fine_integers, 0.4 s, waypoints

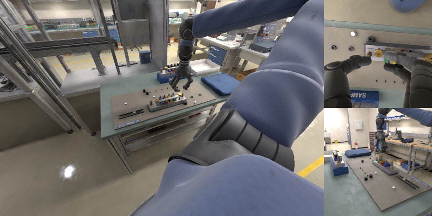R 447 -645 133, 0 0 -100, 42 91 0, 31, tips 0 -28 159, 15 26 161, -15 26 160. Base. Head -48 44. Camera 107 -70 585, 48 -53 -70, -74 -67 0
44664,-64537,13342,-6804,-30626,-14,3108,0,-2764,15864,1517,2601,16056,-1517,2587,16018,0,0,0,-8392,7665

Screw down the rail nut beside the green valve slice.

44675,-64555,13314,-6802,-30626,-12,15059,0,-8666,17817,1517,8936,17842,-1517,8915,17853,-2,-2,2,-8380,7665
